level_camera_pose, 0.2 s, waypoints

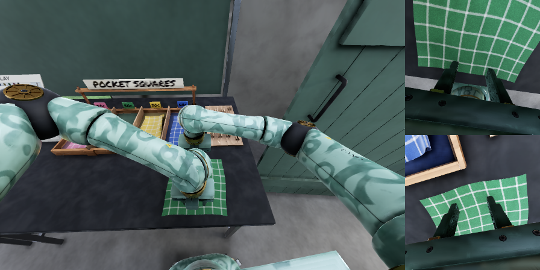R -25 468 311, 1 100 2, 100 -1 -1, 50. L -25 469 144, 0 100 0, 100 0 -3, 50. Base. Head -8 47. Camera 1314, 0 73 68, 100 0 0
R494617328501600502600499499050 L494617286500600500600500497050 B500500500 E500500

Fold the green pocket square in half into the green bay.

R494622328501600502600499499050 L494622286500600500600500497050
